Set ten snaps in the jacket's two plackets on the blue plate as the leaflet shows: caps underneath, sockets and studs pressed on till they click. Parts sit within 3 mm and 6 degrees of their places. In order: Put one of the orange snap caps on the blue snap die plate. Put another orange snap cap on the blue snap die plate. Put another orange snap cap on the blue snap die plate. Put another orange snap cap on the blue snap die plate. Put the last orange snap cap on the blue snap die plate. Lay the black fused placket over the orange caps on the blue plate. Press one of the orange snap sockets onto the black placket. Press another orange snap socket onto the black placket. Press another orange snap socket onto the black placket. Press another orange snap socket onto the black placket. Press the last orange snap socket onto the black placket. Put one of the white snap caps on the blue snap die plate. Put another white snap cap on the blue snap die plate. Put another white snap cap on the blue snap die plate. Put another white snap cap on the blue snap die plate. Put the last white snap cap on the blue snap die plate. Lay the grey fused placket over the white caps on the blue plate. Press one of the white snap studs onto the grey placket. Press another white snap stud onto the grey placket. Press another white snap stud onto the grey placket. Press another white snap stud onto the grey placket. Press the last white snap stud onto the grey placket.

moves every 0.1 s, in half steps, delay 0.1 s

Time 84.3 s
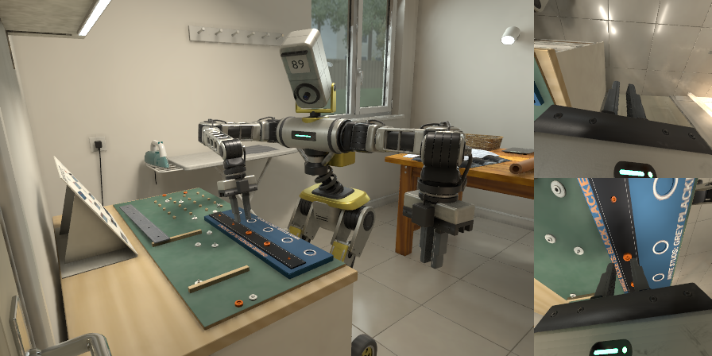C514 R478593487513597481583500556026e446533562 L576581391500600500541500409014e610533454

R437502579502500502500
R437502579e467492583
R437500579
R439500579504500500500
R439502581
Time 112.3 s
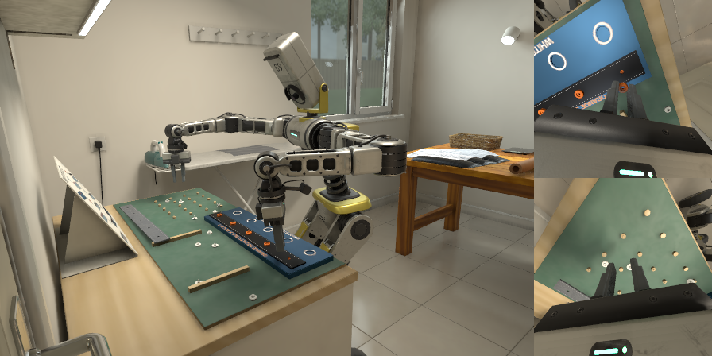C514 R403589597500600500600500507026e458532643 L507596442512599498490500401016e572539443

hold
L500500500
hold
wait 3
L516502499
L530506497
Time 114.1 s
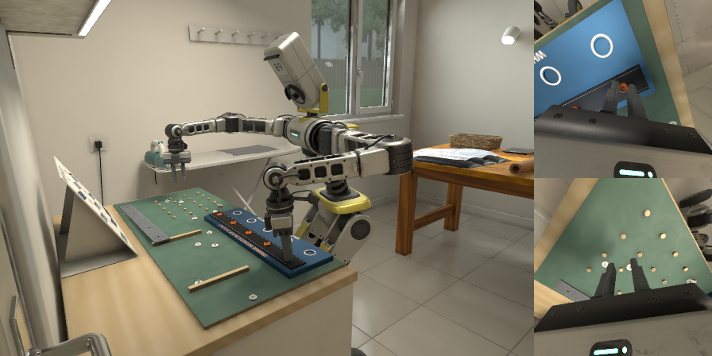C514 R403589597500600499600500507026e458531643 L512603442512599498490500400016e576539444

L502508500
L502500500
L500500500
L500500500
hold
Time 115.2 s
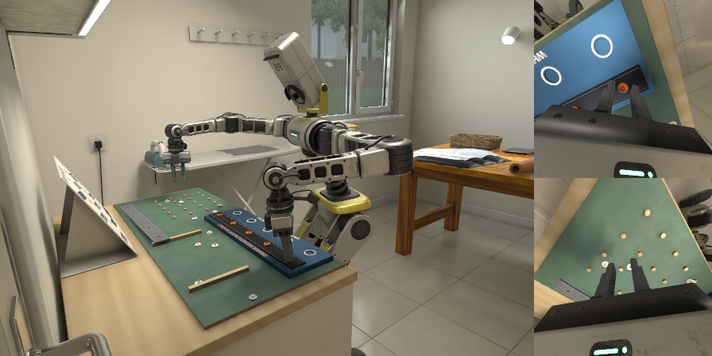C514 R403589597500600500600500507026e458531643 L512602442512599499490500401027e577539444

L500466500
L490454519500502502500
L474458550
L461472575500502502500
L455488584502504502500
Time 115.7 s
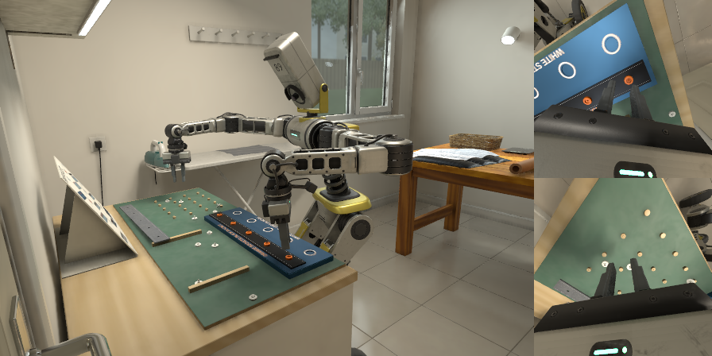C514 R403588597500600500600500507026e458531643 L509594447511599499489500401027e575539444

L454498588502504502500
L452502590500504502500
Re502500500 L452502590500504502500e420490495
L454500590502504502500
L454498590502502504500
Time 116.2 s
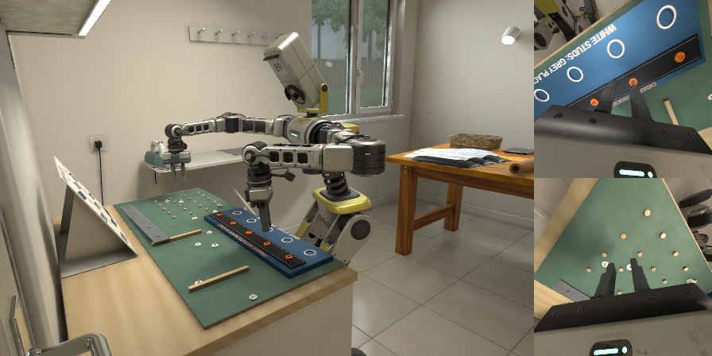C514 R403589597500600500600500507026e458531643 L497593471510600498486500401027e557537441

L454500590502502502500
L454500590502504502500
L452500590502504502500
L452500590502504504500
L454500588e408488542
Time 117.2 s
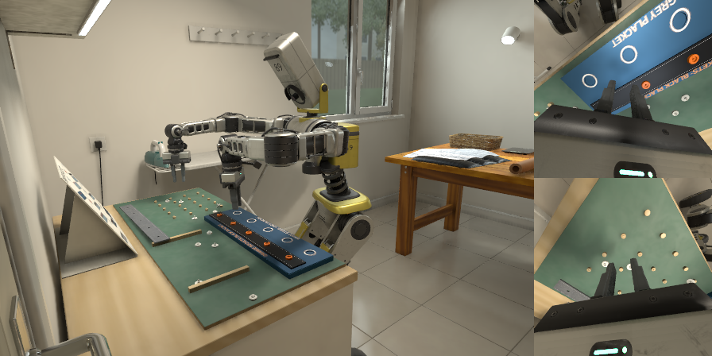C514 R403589597500600500600500507026e458531643 L471593519505600499480500402027e507534459

L454500588502504504500e437500575
L454500588502504504500e443498579
L452498590502504504500
L452500590500504504500
L454500588
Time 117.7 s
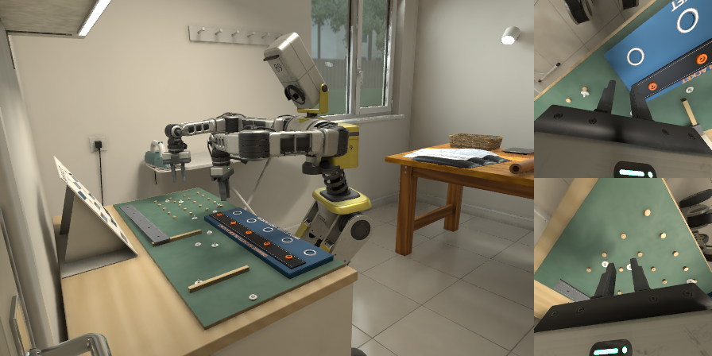C514 R403589597500600500600500507026e458531643 L458593544503600500477500403027e490533480

L457508583502504502500
L461522575502504504500
L471532554502504504500
L483534529
L491526509
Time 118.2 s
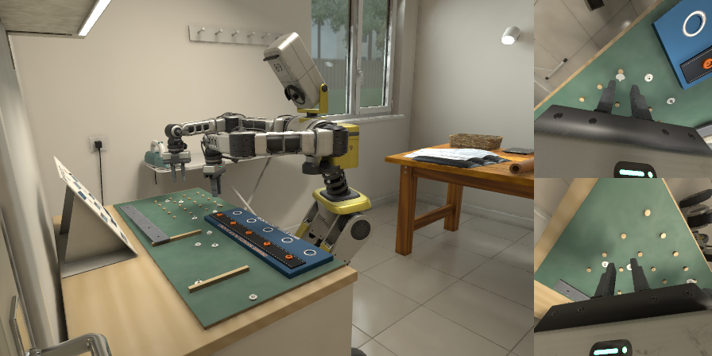C514 R403589597500600500600500507026e458531643 L448597565501600500473500404027e482537501

hold
L500504500
hold
hold
hold
L500508498500492500500
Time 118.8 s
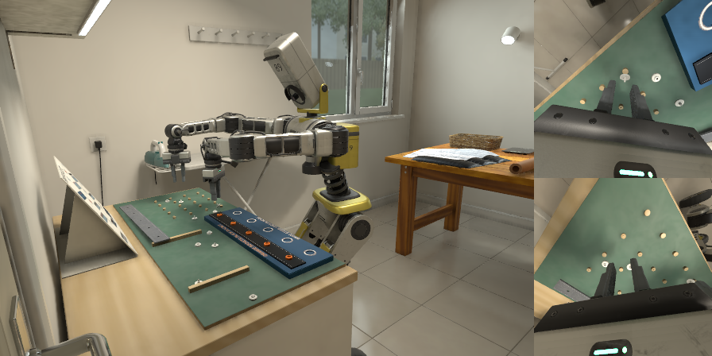C514 R403589597500600500600500507026e458531643 L447600566500600500473500404027e482539503

L502518496500486500500
L502526496e500506498
L502530498
L500528500
L500522500
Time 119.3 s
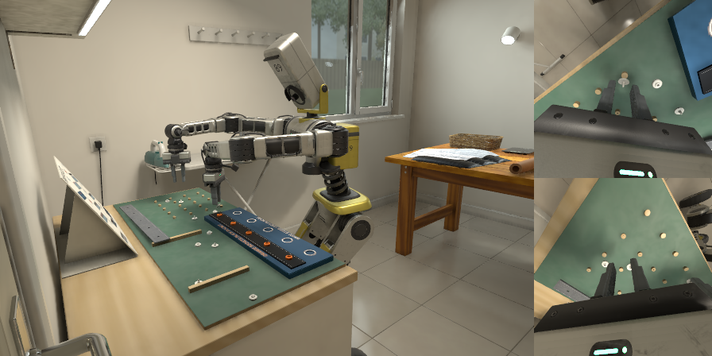C514 R403589597500600500600500507026e458532643 L447605565500600500479500402027e482541503

L500512500
L500504500
hold
L500500500500500502485
hold
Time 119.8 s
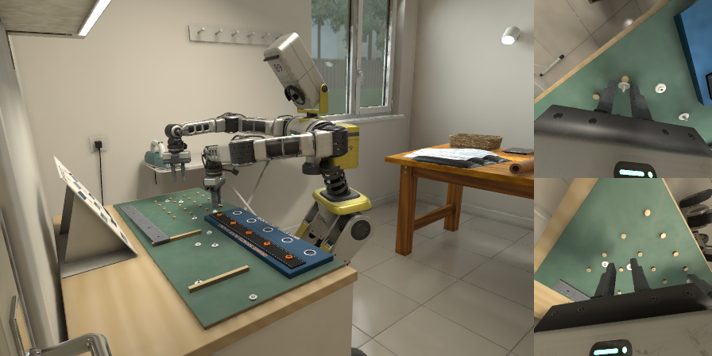C514 R403589597500600500600500507026e458532643 L447608565500600500479500402027e482543503

hold
hold
hold
L490498497500498500490
L482496496
L484498497
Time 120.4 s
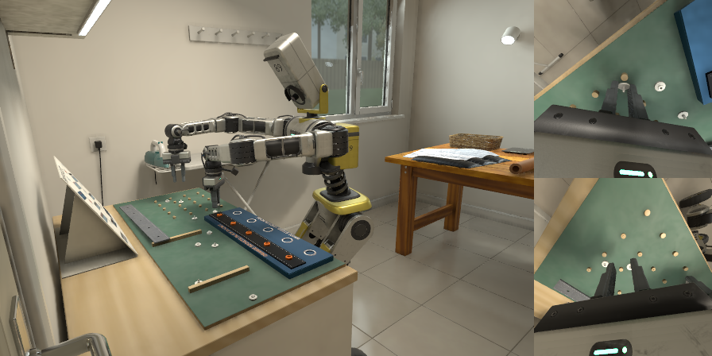C514 R403589597500600500600500507026e458532643 L446608565500600500480500402018e482542503

L492502497
hold
L500502500500502500510
L500502500500502500509
hold
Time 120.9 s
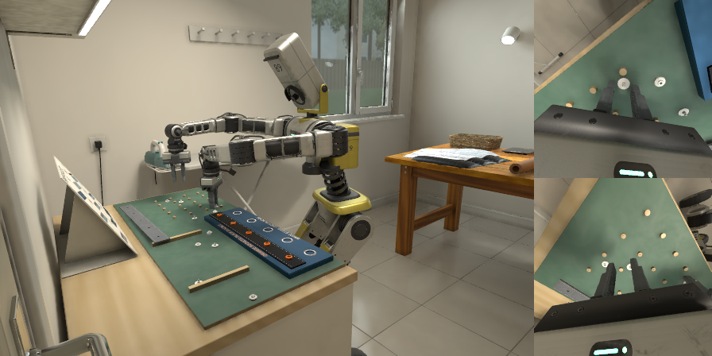C514 R403589597500600500600500507026e458532643 L444608564500600500479500402028e482543503

hold
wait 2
L500496500
L500478500500502500500
L500462502500506500500
L498462502500508500500
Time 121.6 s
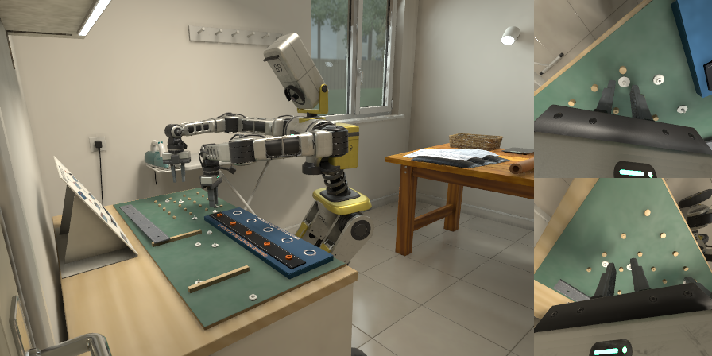C514 R403589597500600500600500507026e458532643 L444605564500600500478500402027e482542503

L498472502500510498500
L498484500
hold
hold
L500500500500500500487
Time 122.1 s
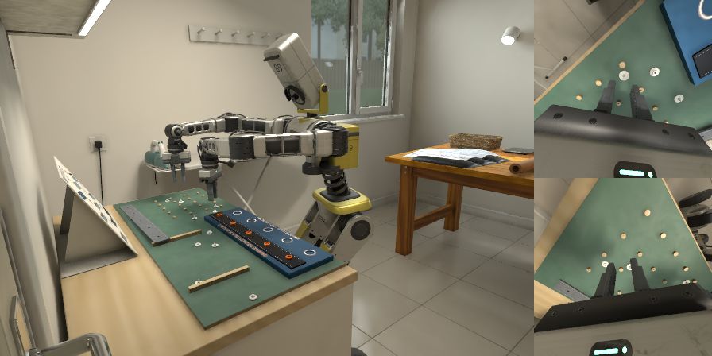C514 R403589597500600500600500507026e458532643 L444600565500600500473500404027e481539503

hold
hold
hold
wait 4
L506518499
L510536497
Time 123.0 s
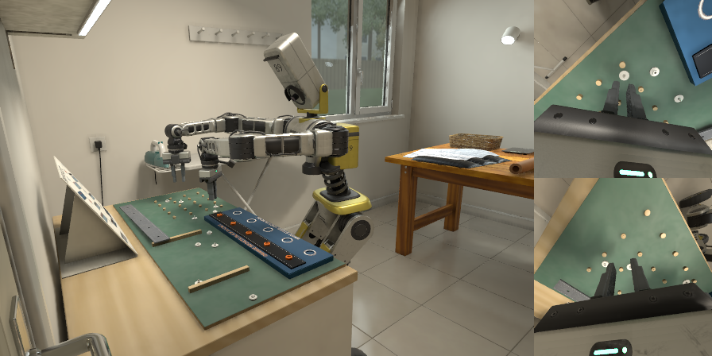C514 R403589597500600500600500507026e458532643 L444600565500600500473500404014e481539503

L508536497e500514498
L502526498e500504500
L500514500e500504502
hold
hold
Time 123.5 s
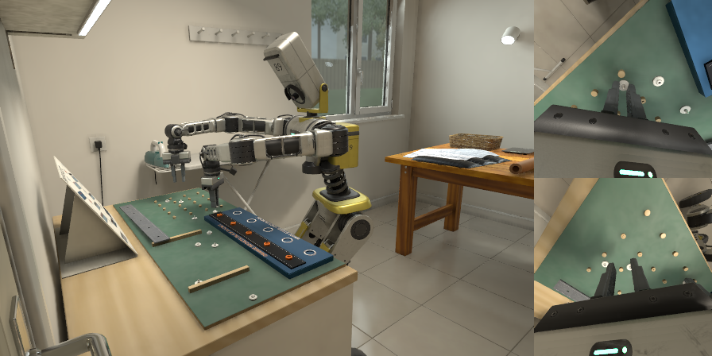C514 R403588597500600500600500507026e458531643 L445607564500600500473500404014e482542503

hold
L500500500500500500486
hold
hold
hold
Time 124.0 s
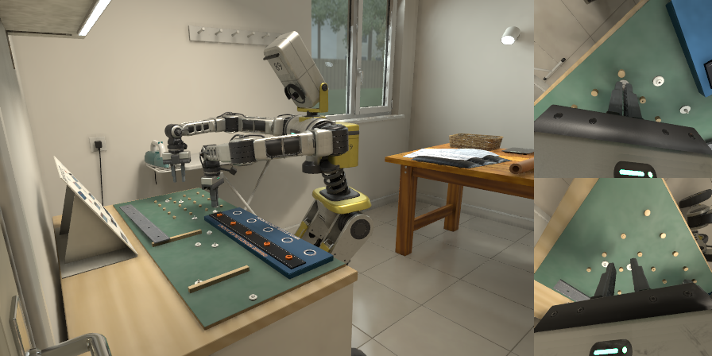C514 R403589597500600500600500507026e458531643 L445607564500600500473500404005e482542503

hold
hold
L500476500
L502454496
L516440479
L534442459
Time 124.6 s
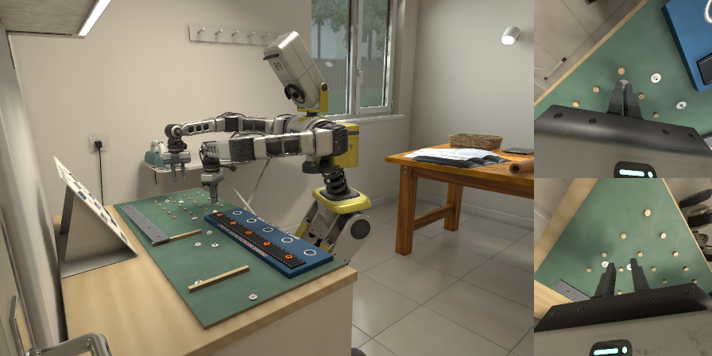C514 R403589597500600500600500507026e458531643 L445602564500600500473500404005e482540502

L547460438e523472424
L556484427e529482418
L561498423
L559502425
L552514434
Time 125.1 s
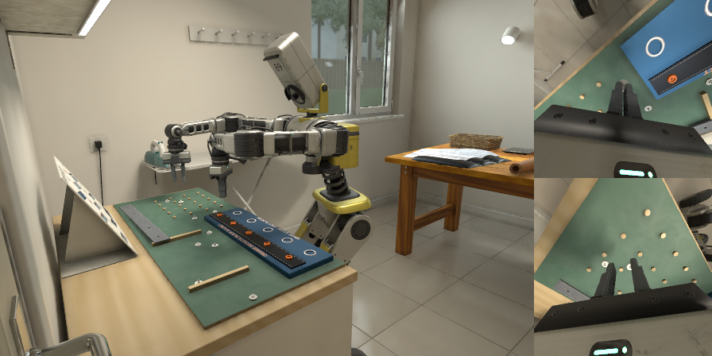C514 R403589597500600500600500507026e458531643 L458594548500600500473500404005e488534482

L543526447
L527532466
L513528483
L504518494
hold
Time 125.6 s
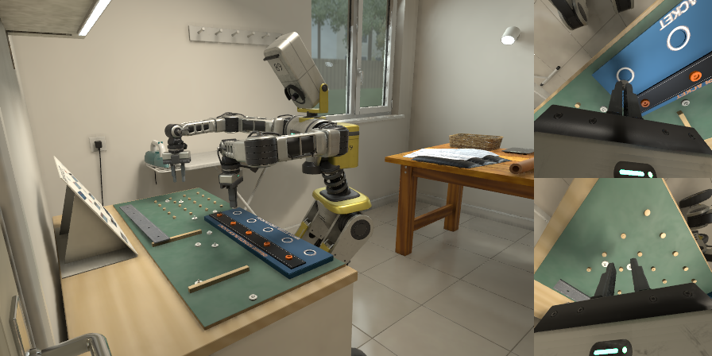C514 R403589597500600500600500507026e458531643 L468600536500600500473500404005e496537470

L500500500
hold
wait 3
L506506499
L512512497
L510514497
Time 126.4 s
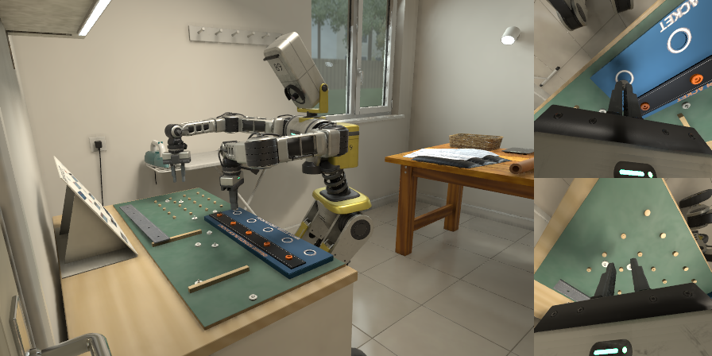C514 R403589597500600500600500507026e458531643 L469601536500600500473500404005e496538470

L504512498
L502512498
L500510500
hold
hold
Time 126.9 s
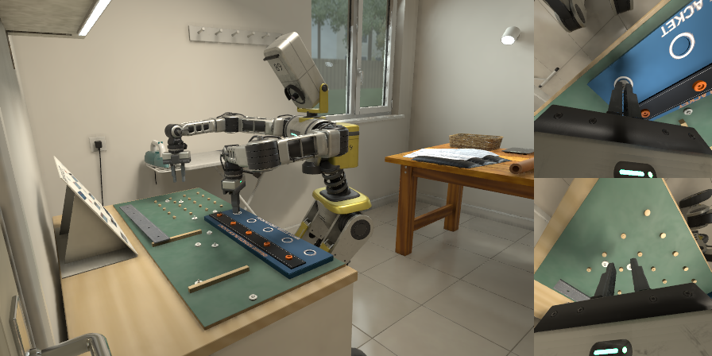C514 R403589597500600500600500507026e458531643 L470604535500600500473500404005e497539469

L500500500
hold
L500500500500500502510
L500500500500500500509
L500496500
Re500500500 L500476500500502500500e500480500
L499456494500506500500
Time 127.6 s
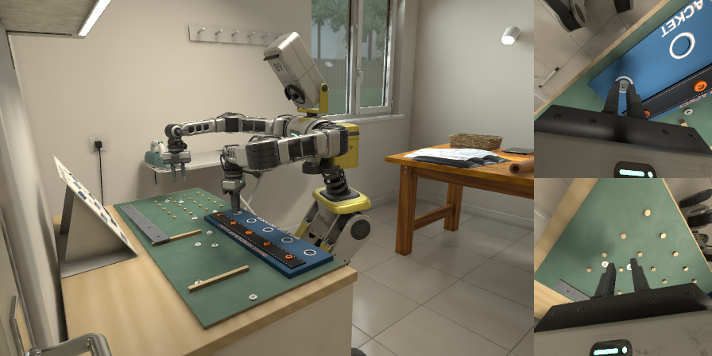C514 R403589597500600500600500507026e458531643 L470604535500600500473500404014e497539469

L495450465500512500500
L490456431500516500500
L488472409500516500500
L487492398500516500500
L485500396500516500500
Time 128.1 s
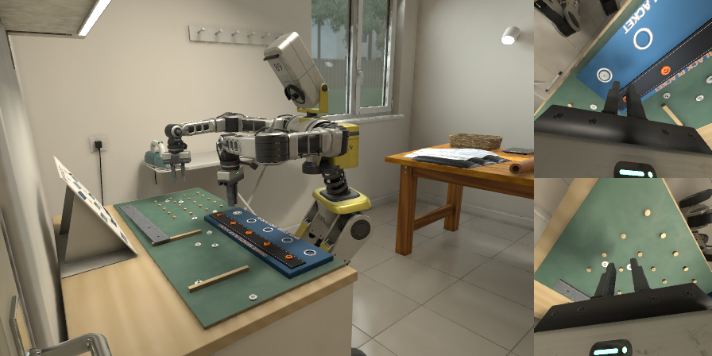C514 R403589597500600500600500507026e458531643 L468593523500600500462500407014e505534461

L485500396498518500500
L485500396498518500500e555496465
L485502394500516500500
L485500394500516500500
L485500396498518500500
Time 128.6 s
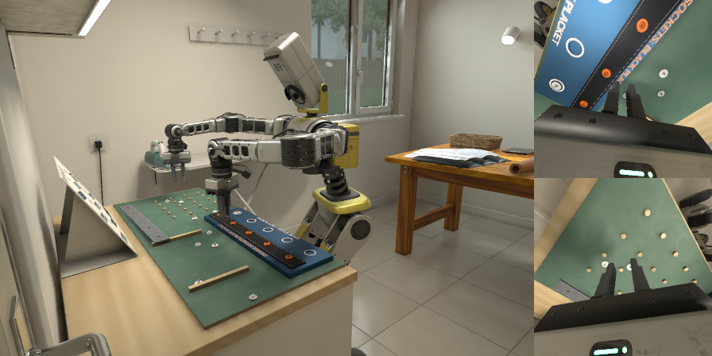C514 R403589597500600500600500507026e458531643 L464593495500600501449501414014e521534450

L485500396498518500500
L485500394498518500500
L485500394500518500500
L485500396500518500500e514496495
L485500396498516502500
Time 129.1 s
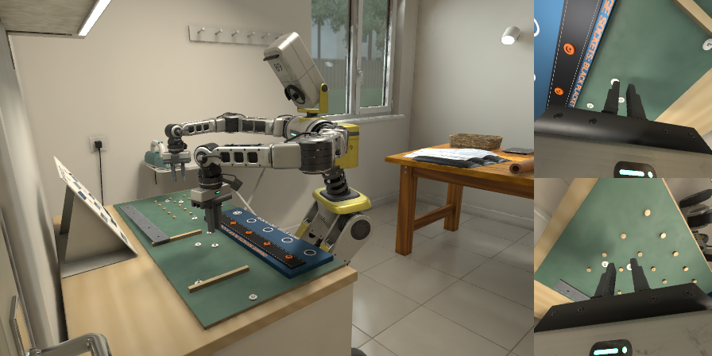C514 R403589597500600500600500507026e458531643 L460593466500600501435501424014e529536446

L483500396498516502500
L483502396500518500500
L484504400500518500500
L488516411498518502500
L488528429498516502500
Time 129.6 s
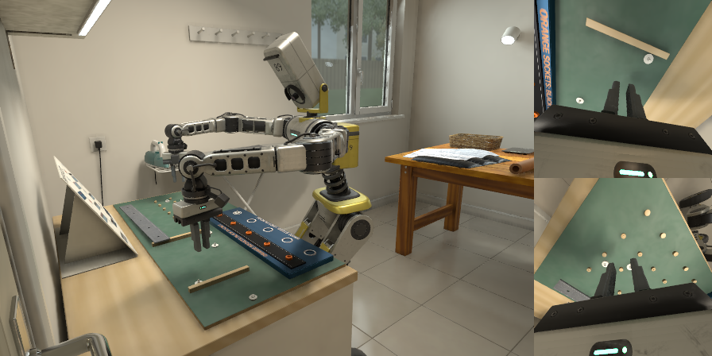C514 R403589597500600500600500507026e458531643 L456593438500600501424501435014e528536446

L492532455498514500500
L496528480498512500500
L499518494
L498506500
hold
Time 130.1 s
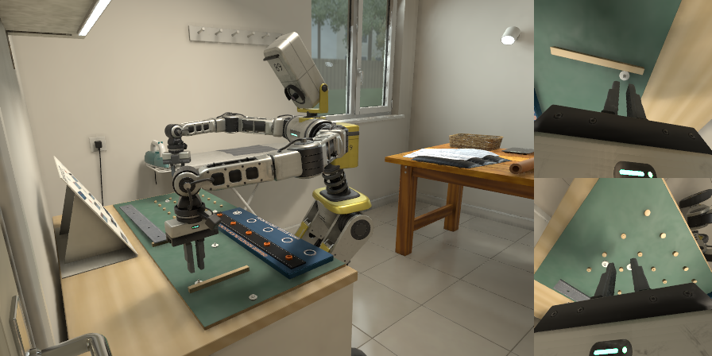C514 R403589597500600500600500507026e458531643 L455600427500600500417500444014e524539448

hold
hold
L503518494
L507534491
L507536493e502506500
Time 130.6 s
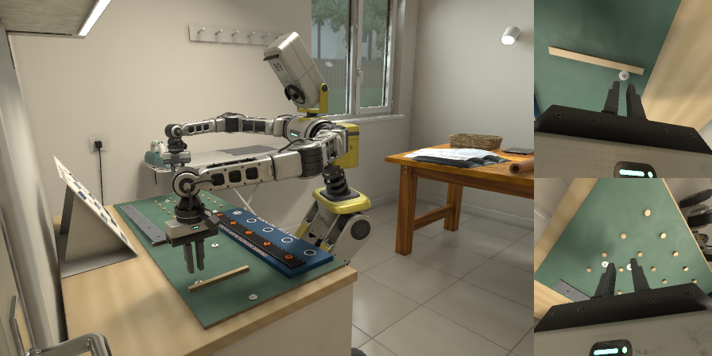C514 R403589597500600500600500507026e458531643 L455601427500600500417500444014e524540448

L502524496
L500512500
hold
L500500500
hold
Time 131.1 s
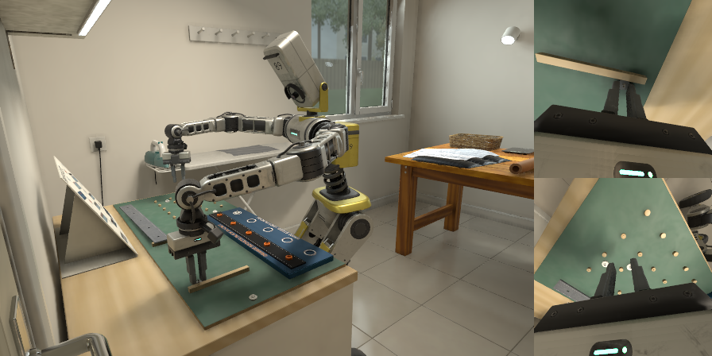C514 R403589597500600500600500507026e458531643 L456607426500600500417500444014e523541448

L498500500500500500486
hold
hold
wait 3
L502480500
L502458500
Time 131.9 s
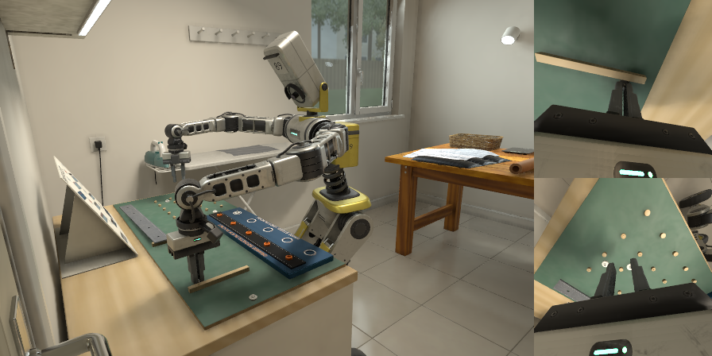C514 R403589597500600500600500507026e458531643 L456607426500600500417500444005e523541449

L500448500
L500454500
L500460500
L500470500
L500482500
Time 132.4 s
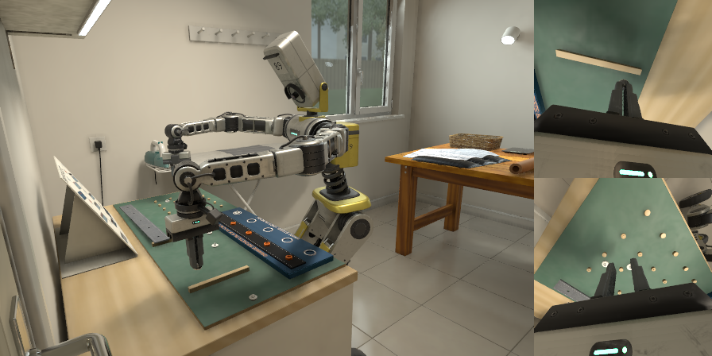C514 R403589597500600500600500507026e458531643 L456596426500600500417500444005e525537448

hold
hold
hold
B500500503
B500500512
B500500524
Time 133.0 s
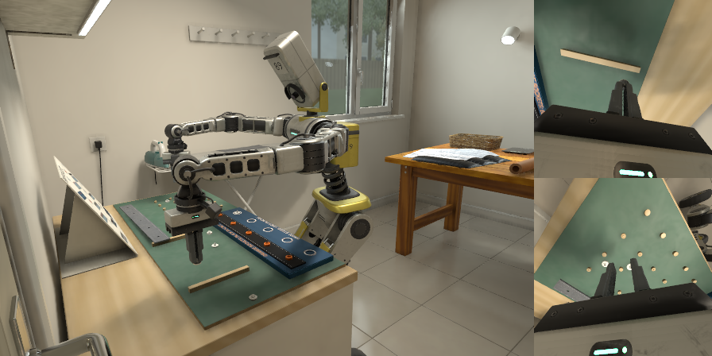C514 R403589596500600500600500507026e458531643 L456593426500600500417500444005e525537448

R500500498 B500500536
L502502498 B500500547
R500500498 L502500498 B500500557
R500500498 L502500498 B500500566
R500500498500498500500 B500500572
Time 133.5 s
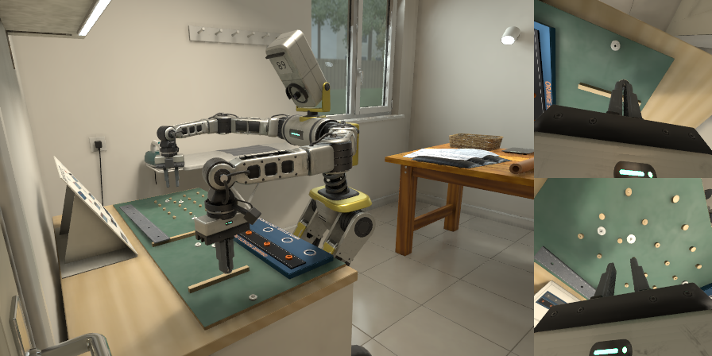C514 R401589574500600500598500522026e449531628 L479594413500600500426500432005e543537445

R500500498 L502500498 B500500575
B500500577
B500500577
B500500575
B500500570
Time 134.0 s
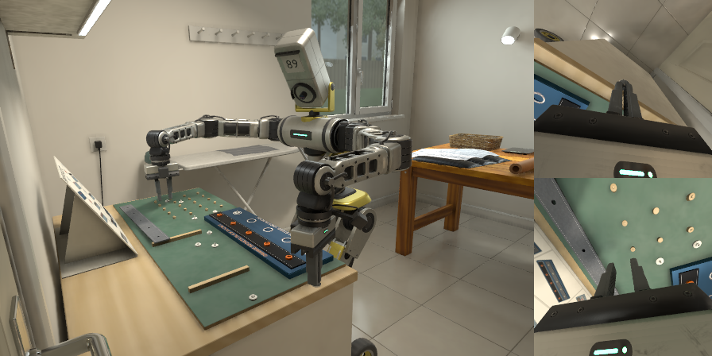C514 R407589531500600500587500549026e438531596 L527594398500600500448500414005e580537447

B500500563
L498500502 B500500554
B500500544
R500500502 L498500500 B500500533
L498500500 B500500521
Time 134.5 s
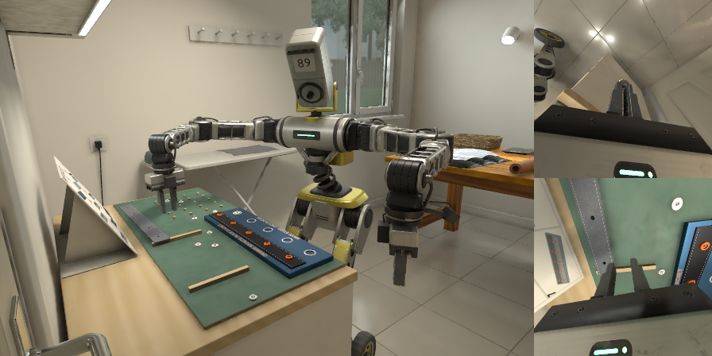C514 R420589499500600500574500567026e435531569 L566594396500600500469500405005e607537455

R498500502 B500500509
R498500502500502500500 L496500500
R498500502
hold
hold
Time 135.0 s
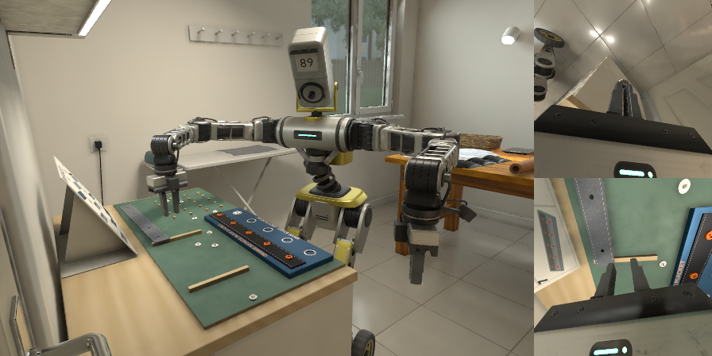C514 R423589494500600500572500569026e435531565 L572594396500600500472500404005e611537457

L491488511500506500500
L478478526500512500500
L462482549500518500500
L448494568500520500500
L439500577500522500500
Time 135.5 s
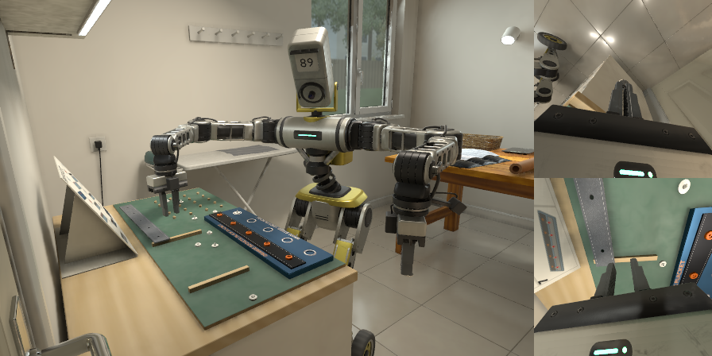C514 R423589494500600500572500569026e435531565 L568591402500600500465500407005e613536458

L437502577502522500500
L437502579502522500500e494494499
L437500579502522500500
L437498579502522500500
L437500579502524500500
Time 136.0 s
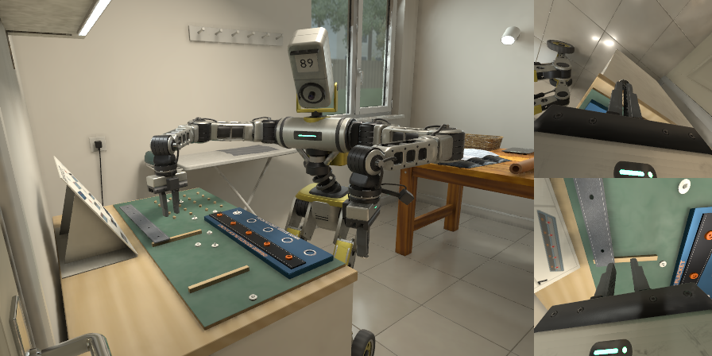C514 R423589494500600500572500569026e435531565 L551591423500600499446500416005e614535458

L437502577500524500500
L437500577500522500500
L437504577502522500500e457498490
L441510575502522500500e456496494
L451526562500522502500
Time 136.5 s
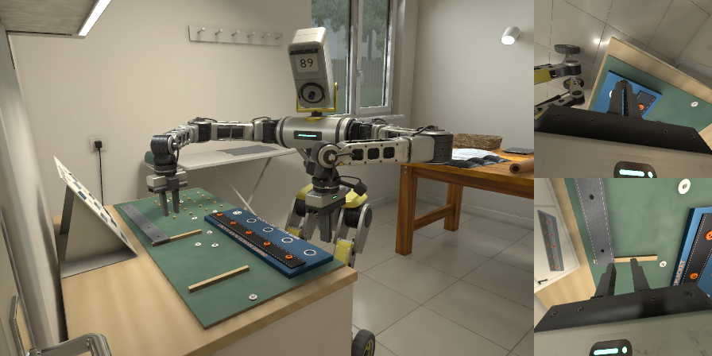C514 R423589494500600500572500569026e435531565 L534591444501600500429500429005e605536456

L464542545500522500500
L478540526502518500500
L491532513500514500500
L498516504
L500506500
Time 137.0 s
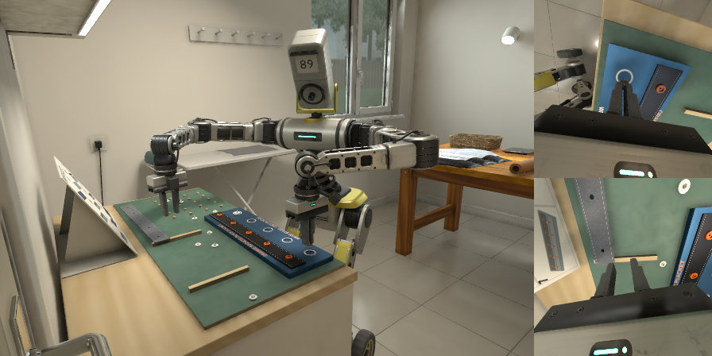C514 R423589494500600500572500569026e436531565 L525599454501600500418500443005e597539455

hold
hold
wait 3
L504506494
L507512491
L505514492
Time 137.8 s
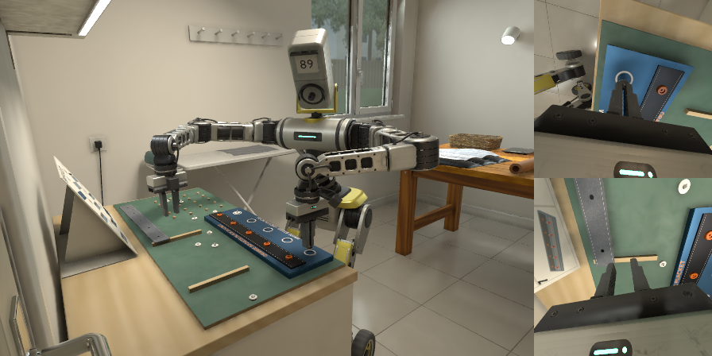C514 R423589494500600500572500569026e436532565 L526601454500600500418500443005e597539455

L502512496
L500510500
L500508500
L500506500
hold
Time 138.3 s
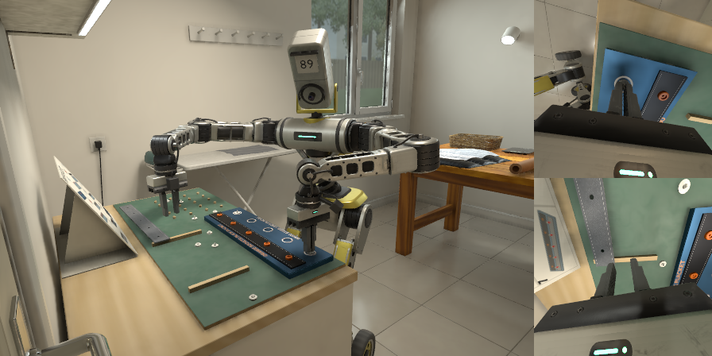C514 R423589494500600500572500569026e436532565 L526604453500600500418500443005e598540455

hold
R515492493500500500487 L500502500502500500510
R531484485 L500502500502500500509
R557486471
R576494460
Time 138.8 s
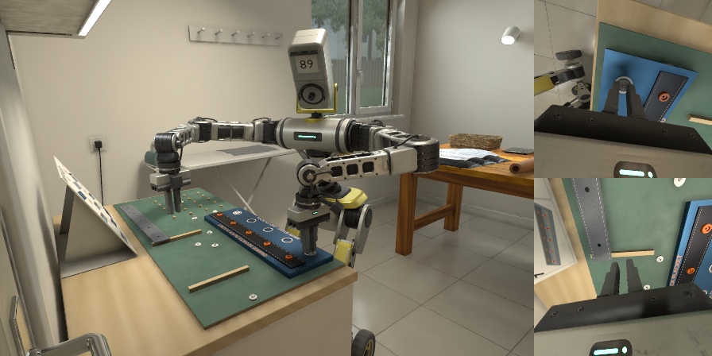C514 R427587492500600500572500569013e436531564 L526604453500600501418501443014e598541455

R586500455
R588502455 L500494500500502500500
R584514457 L500476500500506500500
R578530460 L500456500500512500500
R557548471 L500438496500520502500
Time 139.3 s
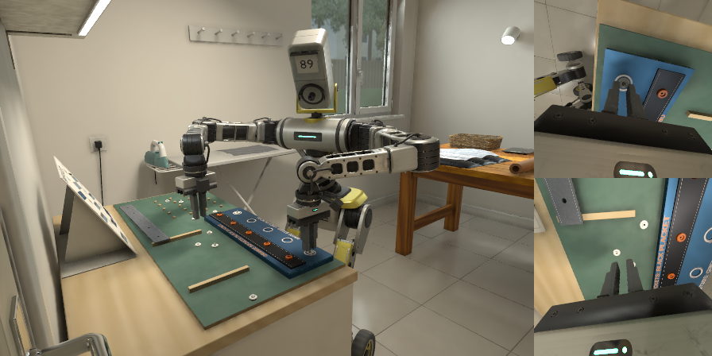C514 R450588481500600500572500569013e442530554 L526601453500600500416501446014e598540455

R536558481 L503426490500528500500
R517550491 L506424480500534500500
R506534497 L507430468500534500500
R502518498 L512446451500534500500e504474502
L515462437500534500500
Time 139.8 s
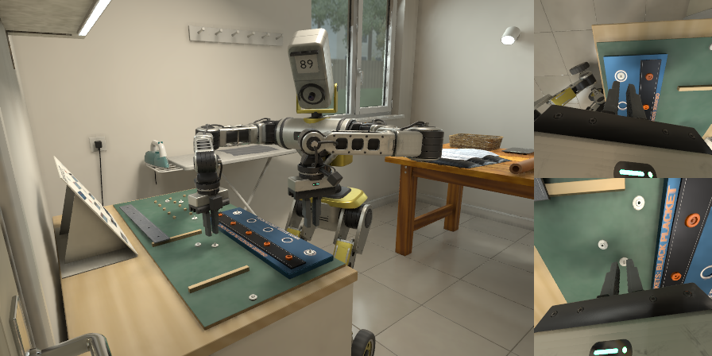C514 R457600477500600500572500569013e446536548 L528582448500600500404500471014e599533455

L520482427500534500500
L521494423500534500500
L521502421498534500500
L519502423498534500500
L521500423498534500500
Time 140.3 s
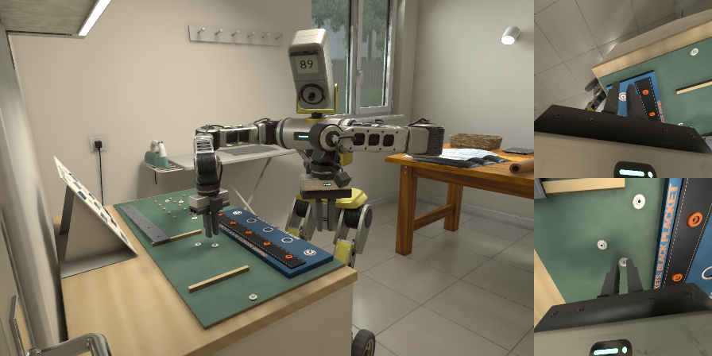C514 R457600477500600500572500569013e446537548 L533579428500600500400500502014e599532455

L518502425500532500500
L515510439500526500500
L510518457498520500500
L506514476498512500500
hold
